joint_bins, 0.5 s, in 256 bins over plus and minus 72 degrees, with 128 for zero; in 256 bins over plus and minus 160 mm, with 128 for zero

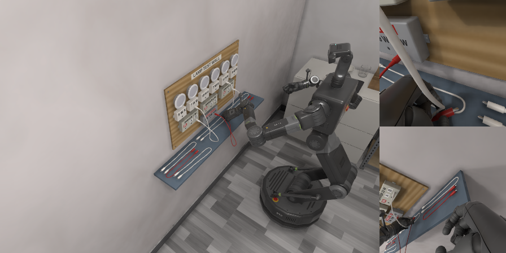R joints -27 34 22 130 98 -52 48, 316 -203 1007, 7 100 -6, 94 -8 -33, 9, tips 17 30 106, 18 64 107, 6 44 74, -10 41 66, -22 39 60. L joints 60 42 -72 99 25 -77 115, 571 208 901, 31 -29 -90, -68 -74 0, 0, tips 18 -36 106, 19 -56 108, 6 -45 62, -10 -42 56, -22 -42 51. Torso joints 330. Base. Camera -178 1452 2149, 49 -54 -68, -77 -64 -5

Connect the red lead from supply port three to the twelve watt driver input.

128 128 128 128 128 128 128 24 128 128 128 128 128 128 128 128 128 128 128 128 128 128 128 131 140 131 149 134 117 130 0 128 128 128 128 128 128 128 128 128 128 128 128 128 128 128 128 128 128 128
